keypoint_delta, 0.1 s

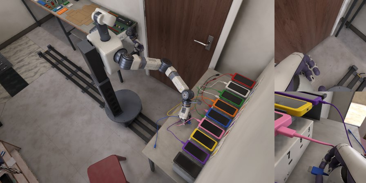R 262 1284 521, 32 89 -33, -67 -3 -75, 4, tips 17 33 106, 18 59 109, 6 44 65, -10 42 57, -22 41 52. L -114 1263 1285, -14 74 -66, -81 -46 -35, 14, tips 17 -26 106, 17 -67 108, 7 -43 74, -10 -40 66, -21 -39 60. Base. Camera 2104, -9 84 54, 99 10 0

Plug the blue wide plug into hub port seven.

R500500500497500497503500503t500503499i501495498m500500500r500500500l500500500 L500500500496498498504502502t500501501i500500500m500500500r500500500l501500499
